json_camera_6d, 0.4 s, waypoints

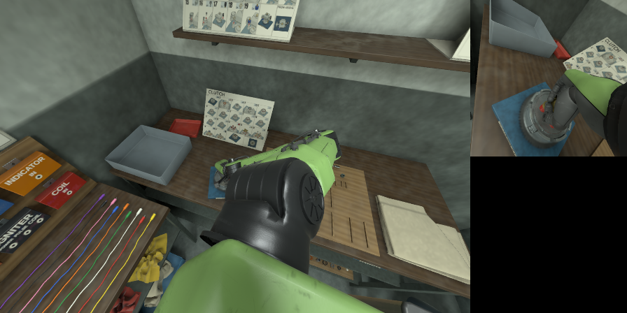R -64 101 777, -1 59 80, -50 -70 51, 0, tips 17 35 106, 19 56 108, 7 43 68, -10 40 60. Base. Head -66 52. Camera 767, 0 -61 -79
{"arm": {"position": [-0.064, 0.101, 0.777], "rotation": [-0.866, 0.395, -0.305, -0.499, -0.701, 0.509], "gripper": 0.000, "thumb": [0.017, 0.035, 0.106], "index": [0.019, 0.056, 0.108], "middle": [0.007, 0.043, 0.068], "ring": [-0.010, 0.040, 0.060]}, "base": [0.000, 0.000, 0.000], "head": [-1.153, 0.909]}

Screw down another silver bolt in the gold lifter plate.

{"arm": {"position": [-0.064, 0.101, 0.777], "rotation": [-0.917, 0.314, -0.245, -0.398, -0.741, 0.540], "gripper": 0.000, "thumb": [0.018, 0.043, 0.102], "index": [0.020, 0.048, 0.104], "middle": [0.007, 0.043, 0.065], "ring": [-0.010, 0.040, 0.059]}, "base": [0.000, 0.000, 0.001], "head": [-1.152, 0.909]}
